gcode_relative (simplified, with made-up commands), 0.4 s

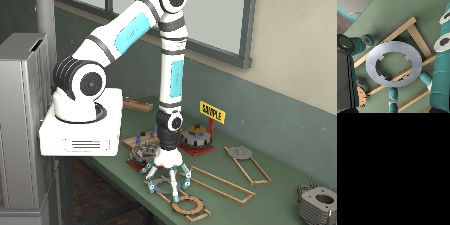R 321 192 18, 0 0 -100, 86 51 0, 107, tips 0 -62 147, 107 -35 134, 36 50 146, -36 50 147, -111 -36 130. Base. Camera 228 -1237 904, 6 92 -39, 100 -5 4

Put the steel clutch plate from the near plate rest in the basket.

G91 G1 X0.0 Y0.0 Z0.0 A0.0 B0.0 C0.0 S90.9
M100 (thumb) 0.0 6.7 0.1
M100 (index) 2.2 -1.0 -2.3
M100 (middle) -4.8 -5.7 0.0
M100 (ring) 5.3 -6.9 0.0
M100 (little) 1.5 0.6 1.7
